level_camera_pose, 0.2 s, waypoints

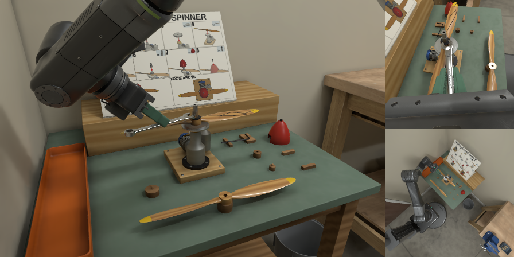R -73 229 544, 58 71 41, 58 0 -81, 13. Base. Camera 396, -1 42 91, 100 1 0
R482557386558571541558500419013 B500500500

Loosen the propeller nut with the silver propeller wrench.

R482557387558571541558500419000
